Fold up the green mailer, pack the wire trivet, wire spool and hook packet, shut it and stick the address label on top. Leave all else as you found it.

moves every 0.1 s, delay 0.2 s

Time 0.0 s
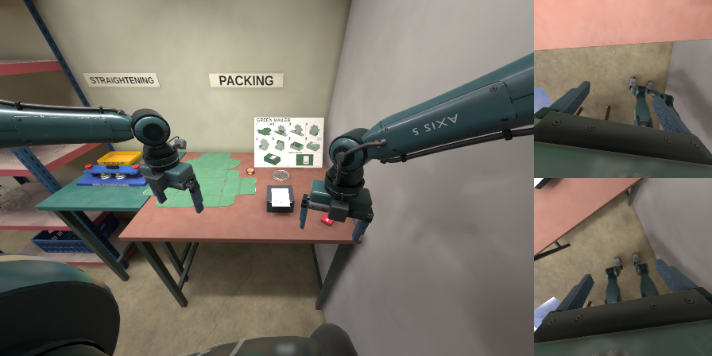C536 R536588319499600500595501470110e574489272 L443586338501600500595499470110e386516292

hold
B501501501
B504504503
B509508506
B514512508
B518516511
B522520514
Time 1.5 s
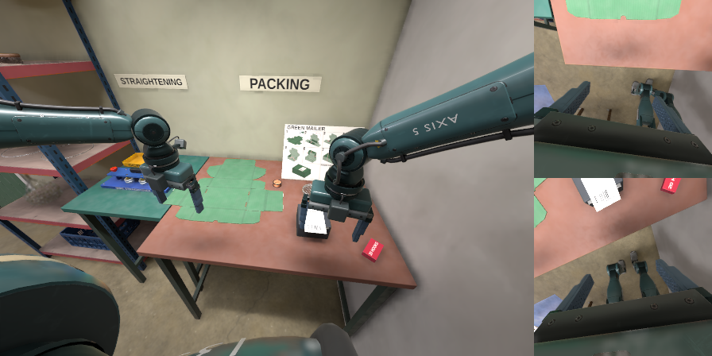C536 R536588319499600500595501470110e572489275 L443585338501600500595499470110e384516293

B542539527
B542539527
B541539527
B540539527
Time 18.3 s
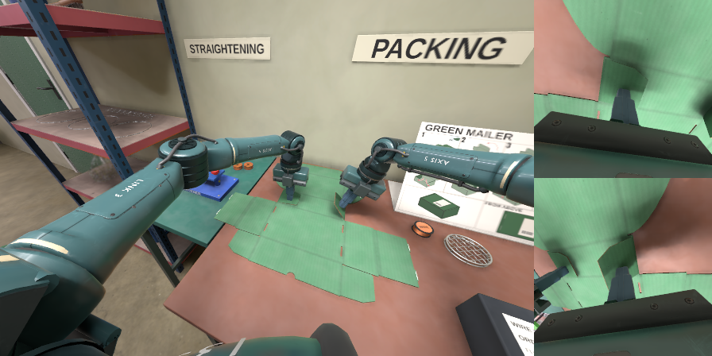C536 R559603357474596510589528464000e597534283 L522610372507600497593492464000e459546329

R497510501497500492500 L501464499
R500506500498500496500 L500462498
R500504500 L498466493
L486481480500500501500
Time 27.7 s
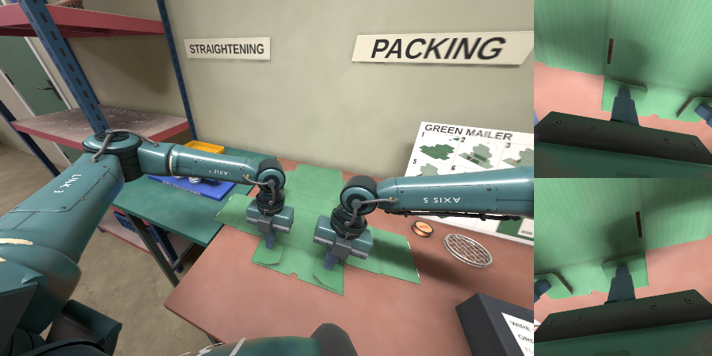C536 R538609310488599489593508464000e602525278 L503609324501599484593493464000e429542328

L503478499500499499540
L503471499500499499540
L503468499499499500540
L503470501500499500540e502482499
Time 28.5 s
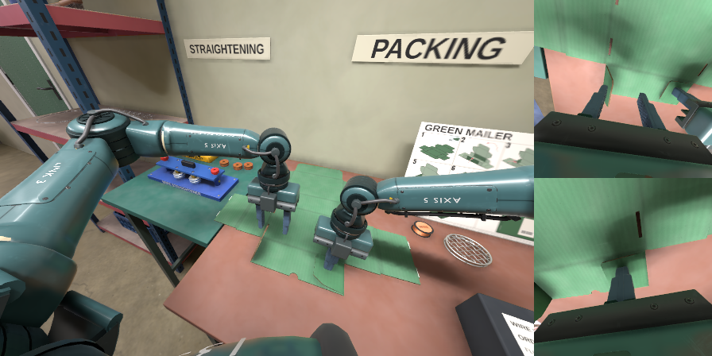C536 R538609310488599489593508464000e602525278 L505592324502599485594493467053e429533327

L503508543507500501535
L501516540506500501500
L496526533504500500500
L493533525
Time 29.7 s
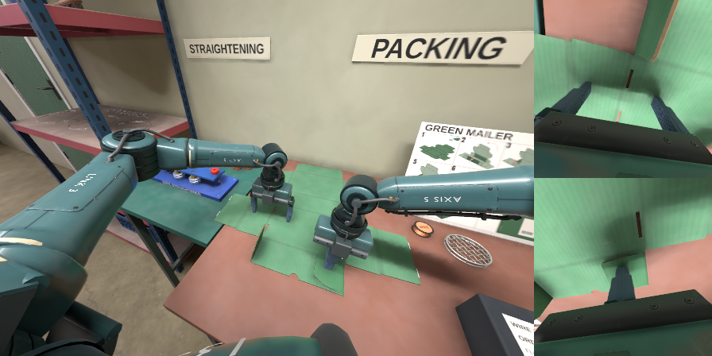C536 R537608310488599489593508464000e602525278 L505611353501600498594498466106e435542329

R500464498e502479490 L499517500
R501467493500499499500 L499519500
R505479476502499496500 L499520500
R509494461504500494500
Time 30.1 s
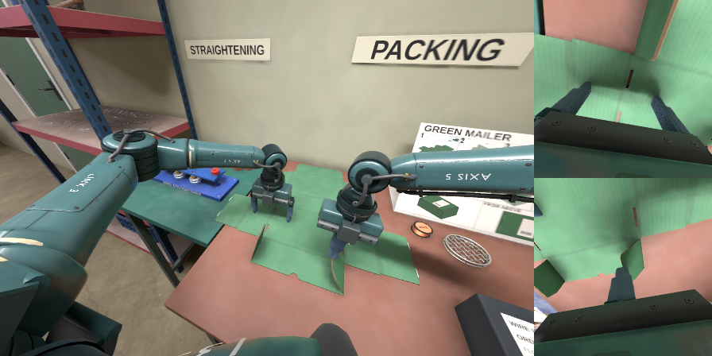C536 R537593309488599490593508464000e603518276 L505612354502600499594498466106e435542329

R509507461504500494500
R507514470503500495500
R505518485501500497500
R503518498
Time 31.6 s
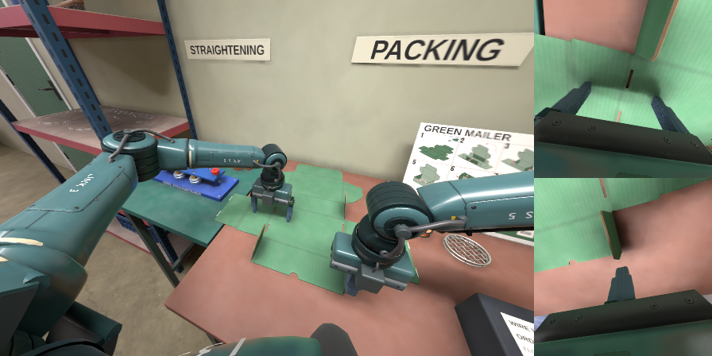C536 R541597292498600497594501465000e607512270 L505611354502600499594498466106e435542330

hold
R501503502
R500509503
R501512506
R503509510
R505503513
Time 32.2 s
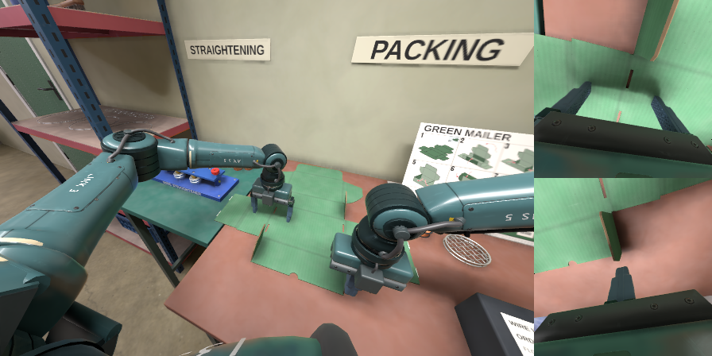C536 R541599292498600497594501465000e607513270 L505611354502600499594498466106e435542330

R505495515498500501500
R506488519497500501500
R508483524497500501500
R510483528497500502500
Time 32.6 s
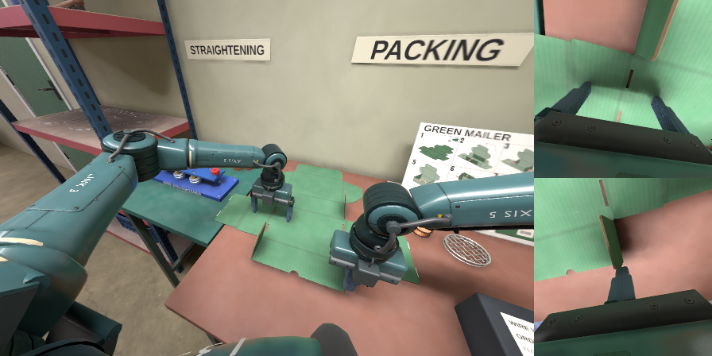C536 R543600295497600495594501465000e607515271 L505611354502600499594498467106e436542330

R511486530496500502500
R512491532496500501500
R512497533496500501500e493504508
R511502532496500501500
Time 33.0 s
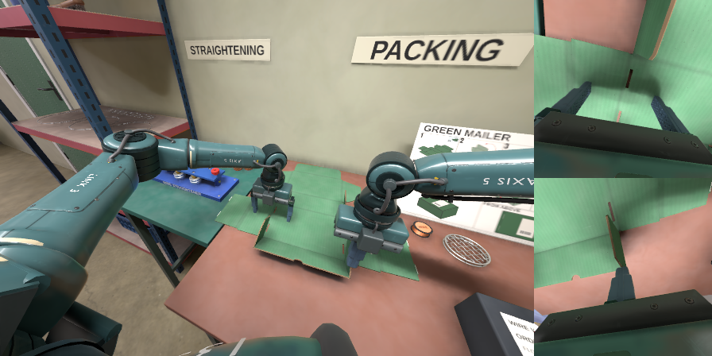C535 R546592304494599489594501465000e608515271 L505612354502600500594498467106e436542330

R510507529497500501500
R509511524498500501500
R508514520498500501500
R506515516
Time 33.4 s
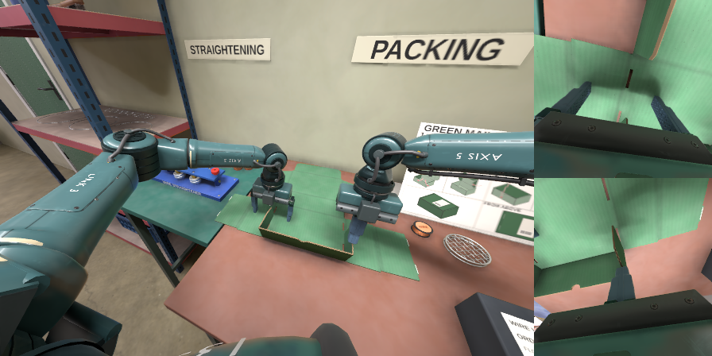C536 R550590315493598484594501465000e605518274 L505611354502600500594498467106e436542330

R505514512498500500500
R503512507
R503511506
hold
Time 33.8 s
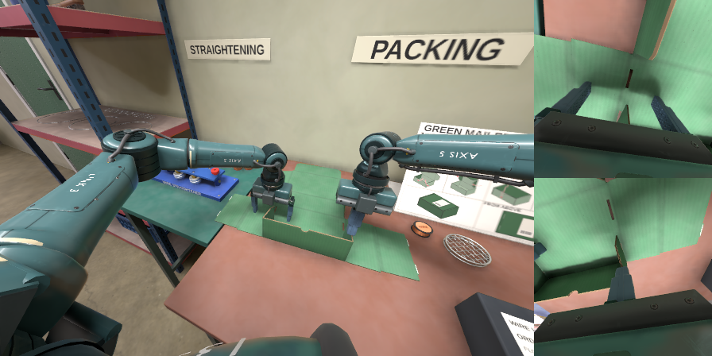C536 R552592323491598482594502465000e603521277 L505611354502600500594498467106e436542330

R503511506
hold
L498520499500501501500
L499520499504501499500
L498519500508501498500
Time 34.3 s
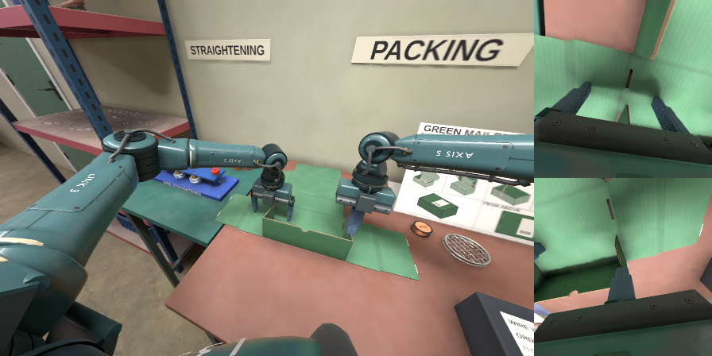C535 R552592323491598480594501465000e602521278 L505611355502600500594498467106e436542330

L498519500512501497500
L498519500515501496500
L498519500515501496500
R504505510 L498520500511501497500
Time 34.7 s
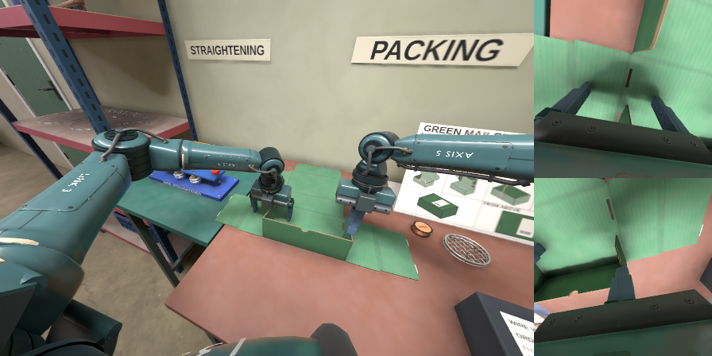C535 R553592323491598480594501465000e602521278 L505611355506599513594498467106e432541329

R507491518502500499500 L498520500505501499500
R510484529505500498500
R513488542508500497500e487495508
R516499551508500497500e481502514
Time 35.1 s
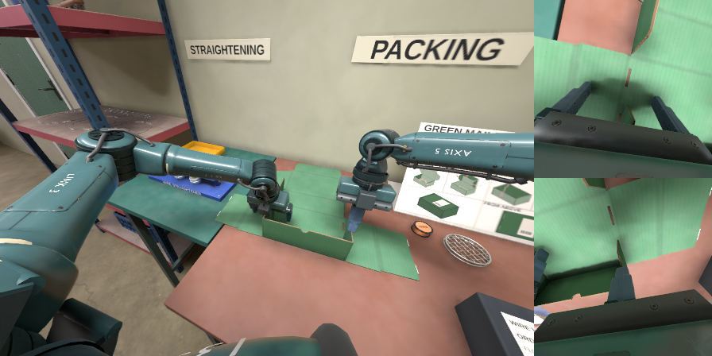C536 R554591326492598481594501465000e601521278 L505610354513594531594498467106e426541327

R518504555509500497500e479508516
R519504555509500497500
R519503556510500496500
R517505553509500496500
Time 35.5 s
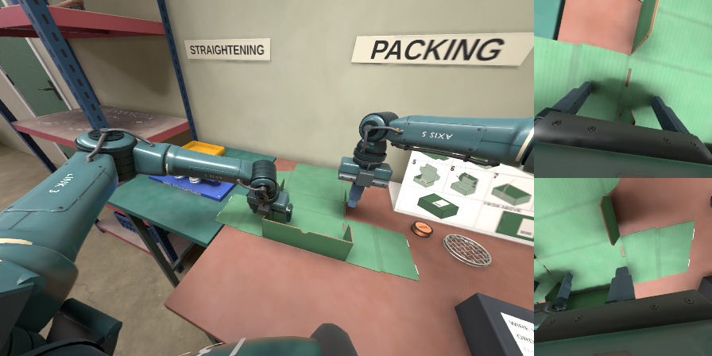C536 R559588343495600492594501465000e594522283 L505611354513594531594498467106e426541328

R515508547508499497500
R513511540507499497500
R509517526505500498500
R503524511
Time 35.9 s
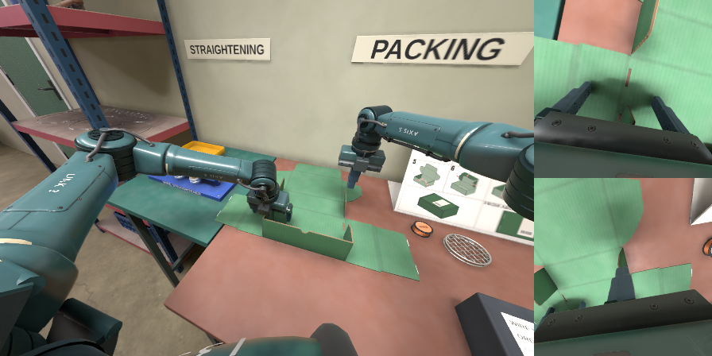C536 R568589367500600506594502466000e581530291 L505611354512594531594498467106e426541327

R500520503
hold
hold
hold
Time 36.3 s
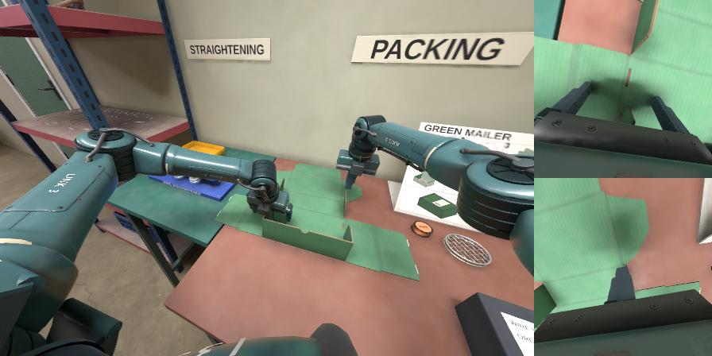C536 R570596373502599510594502466000e575536293 L505611354513594531594498467106e426541327

hold
hold
R501504502
hold
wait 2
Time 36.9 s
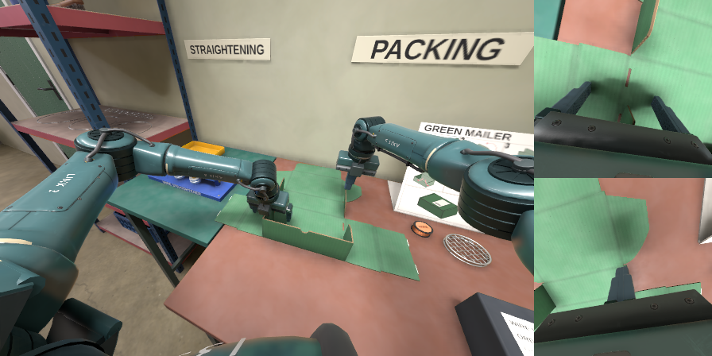C536 R570597373502599511594502465000e576536293 L505611354513594531594498467106e426541328

R500508503
R499514504500499500500
R498515501
R497510497500499500500
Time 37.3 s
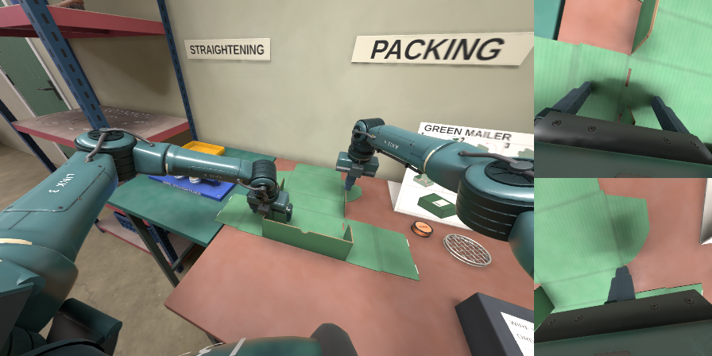C536 R570597373502599511594502465000e575537293 L505611354513594531594498467106e426541328

R496502492501499499500
R496494489502500499500
R494489483502500499500
R491486478503500499500e526469484
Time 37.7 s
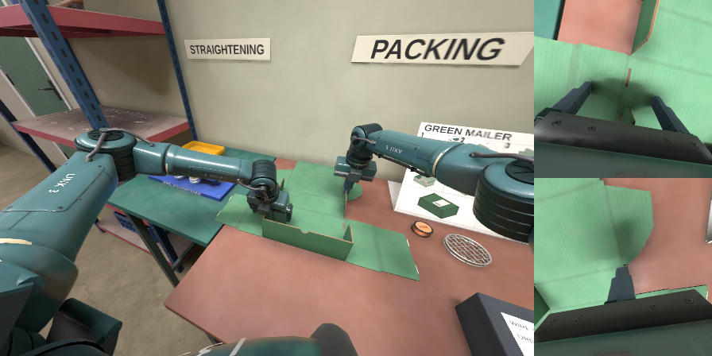C536 R568599371503599513594501467000e580536292 L505611354513594531594498467106e426541327

R490487474503500499500e524469482
R489490471503500499500e522475482
R489496470503500499500e520481483
R489502470503500499500e516483484
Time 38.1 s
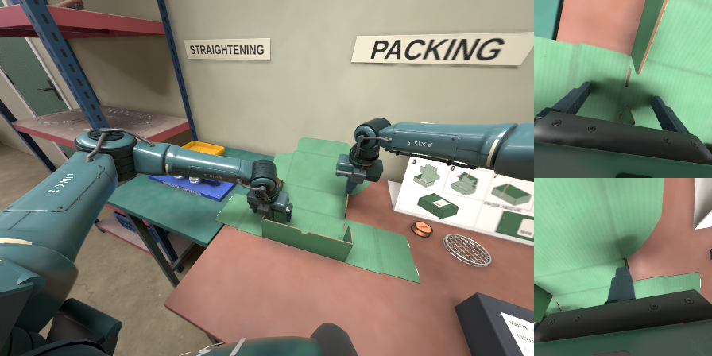C536 R565592362506598521594501467000e591524285 L505611354513594531594498466106e426541328

R490508472502500499500
R491512475501500499500
R493515480500500499500
R495517484500500500500
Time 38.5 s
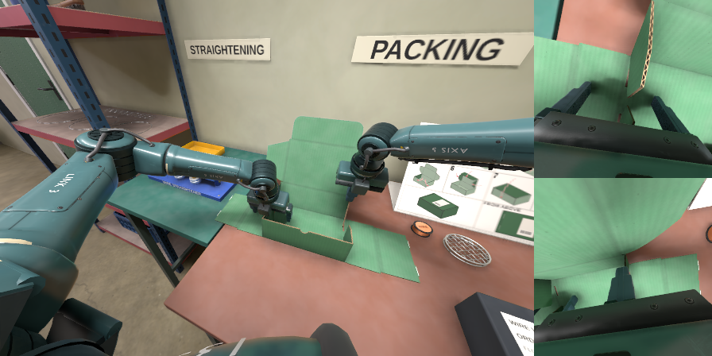C536 R561589351508596528594502467000e598515278 L505610354513594531594498466106e426541328

R497517488
R499515493499500500500
R500513496
hold
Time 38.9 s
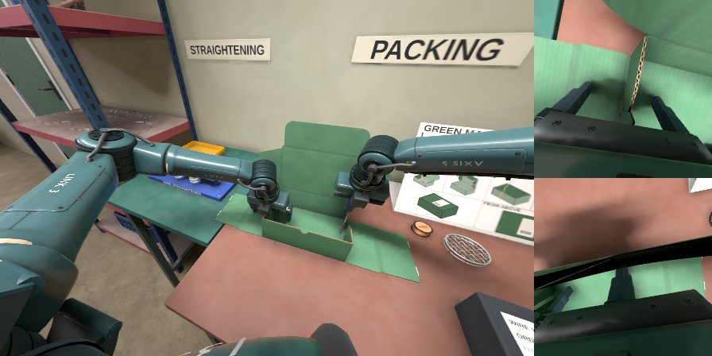C535 R558592344508595531594502467000e600513276 L505611354513594531594498466106e427541328

R500514496497500500500
hold
R500513497 L498520501499500501460
R501507501 L498515501499500501460
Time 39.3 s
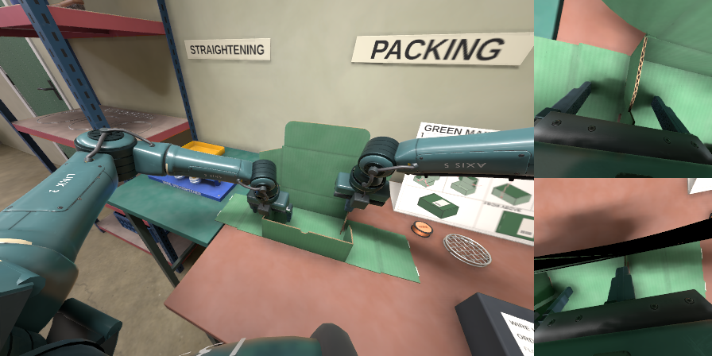C536 R558592343509594532594503467000e601513275 L505610354513594531594498466106e426541328

R502502505 L498511500499500501460
R502501506 L498509500500500501460
R501502504 L498509500500500501460
L498509500500499501460
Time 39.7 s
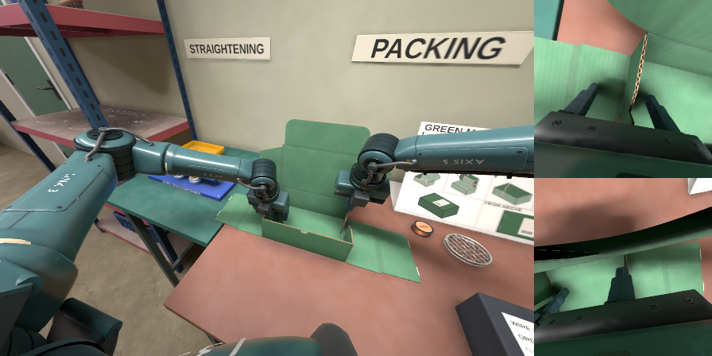C536 R558591344509595530594502467000e600513275 L505610354513594530594498466080e426540327

L497509500500499501460
L497509500500500501460
L497509500500500501460
L497509500500500501461
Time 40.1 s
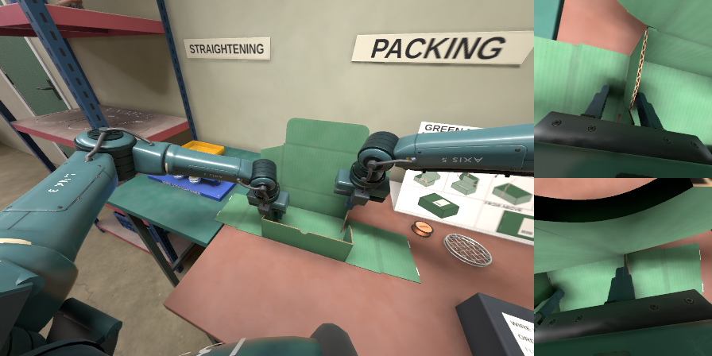C536 R558591344508595530594502467000e600513275 L505610354513594531594498467048e426540327

hold
hold
hold
hold
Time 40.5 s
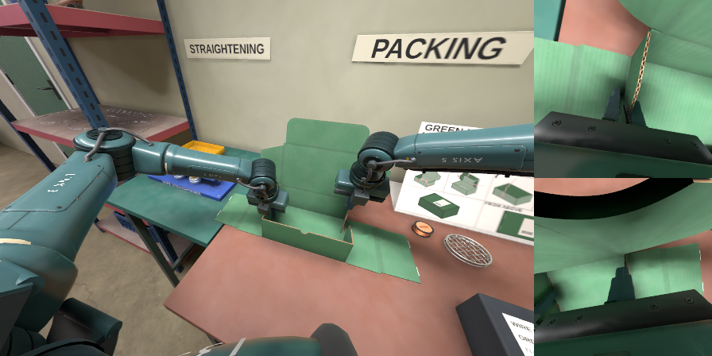C536 R558591344509595530594502467000e600513275 L505610354513594530594498466008e426540327

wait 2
L498510499
L498512499
L498515499
L498516499
hold
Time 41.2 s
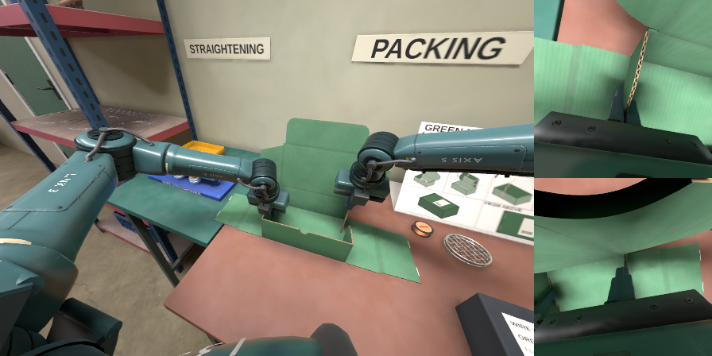C536 R558591344508595530594502467000e600513275 L505610354513594530594498466002e426540327

hold
R501493498499500500540
R506485493498500500540
R523488484495501500540
R541499475492501500538e526498475
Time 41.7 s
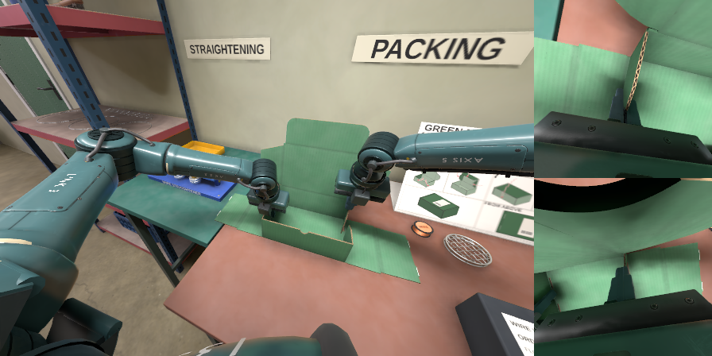C536 R559590344509595529594502467001e600513275 L505610354513594530594498466002e426541327

R550506471490501501500e530502471
R550506470490501501500e529505470
R549507470490500501500
R549507470490500500500e527516471
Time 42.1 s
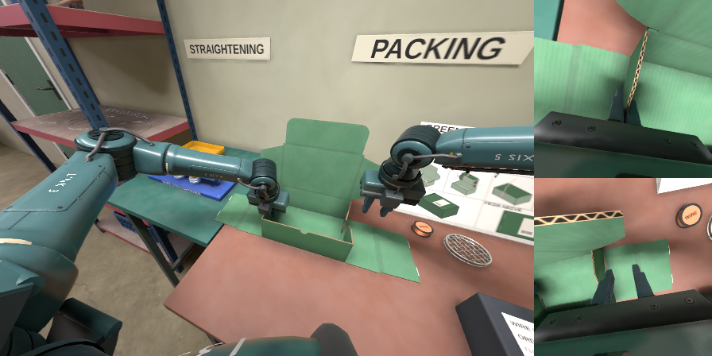C536 R571587335509597522594499466032e610511265 L505610354513594530594498466002e426541327

R550507471490501500500e524518472
R548510472490501500500e519515474
R537523478492501500500e515522483
R523536486495501500500
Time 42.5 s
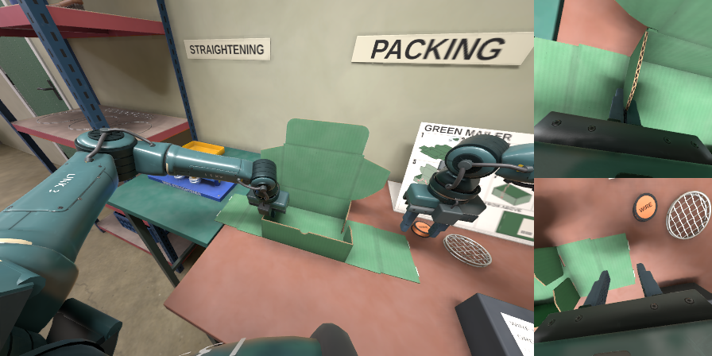C536 R592590322508599508594496466048e622518252 L505611354513594530594498466002e426541327

R511537494497500500500
R504529499
R500517501
hold
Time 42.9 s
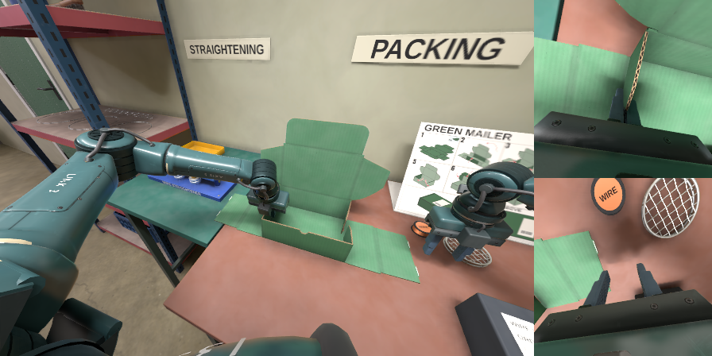C536 R606603313507600498594493466048e626526247 L505611354513594530594498466002e426541327

hold
hold
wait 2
R500499501
hold
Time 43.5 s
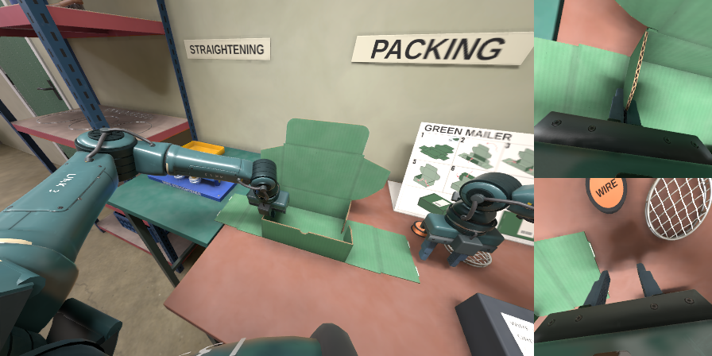C536 R606607313507600498594493466048e626528248 L505611354513594530594498466002e426541327

hold
hold
R499506501
R498511502
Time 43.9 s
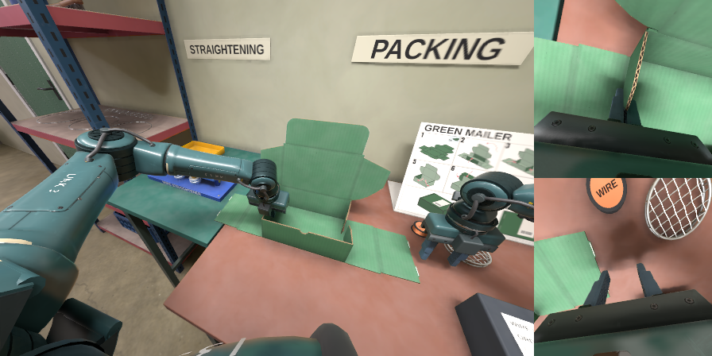C536 R606606313507600498594493466048e626527248 L505611354513594530594498466002e426541327

R497514503
R496513503
R494508503
R493502504
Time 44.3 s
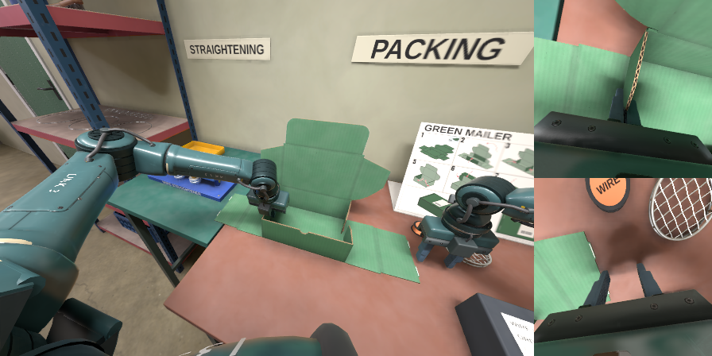C536 R606609313507600498594493466048e626529249 L505611354513594530594498466002e426541327

R494496503500500501500
R496490503501500503500
R494485504502500505500
R492484504503500507500
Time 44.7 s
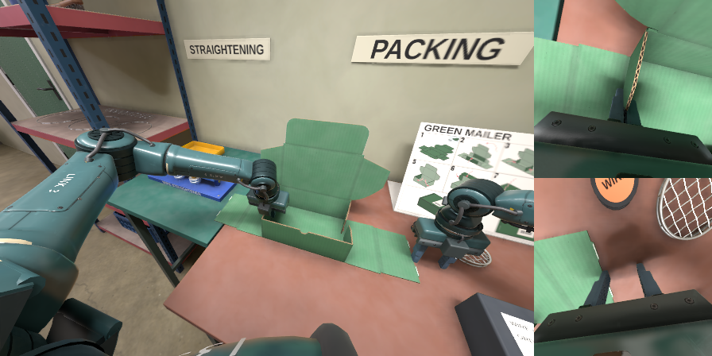C536 R604611314507600498594492466047e625529251 L505611354513594530594498466002e426541327

R488483506504500512500
R484482507505500516500
R480484509507500518500
R477488510507500518500
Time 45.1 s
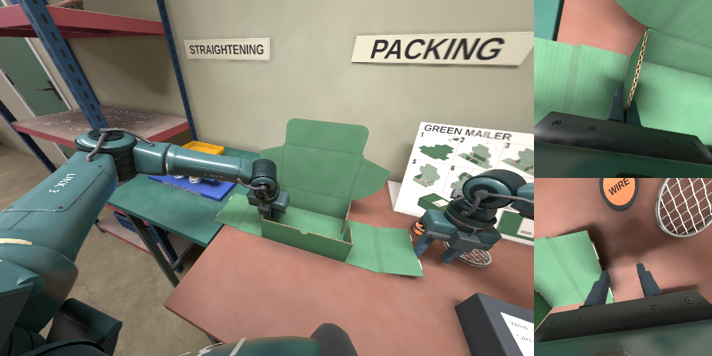C536 R602604315497600501594503465047e627529247 L505611354513594530594498466002e426541327

R474497511505500515500e501504499
R473506512504500511500
R475516511501500503500
R481517508499500497500
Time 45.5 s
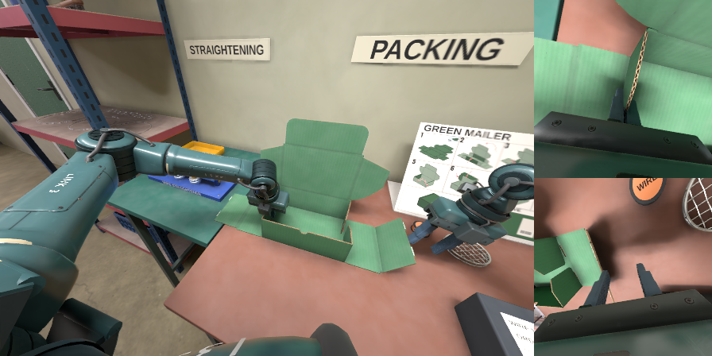C536 R596597317476597509591526467047e629530242 L505611354513594530594498466002e426541328

R485509507500500496500
R486500507501500497500
R485489508504500501500
R483482509506500506500
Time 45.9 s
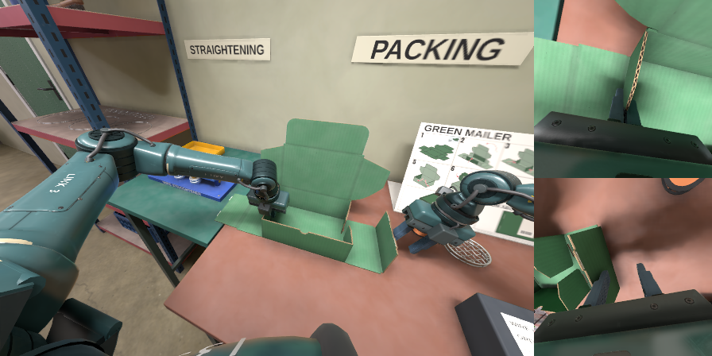C536 R586602321473596511590529467048e627531248 L505611354513594530594498466002e427541327

R481483510507500508500
R478486511507499508500
R476489511505499506500
R476491511505500504500e496495507
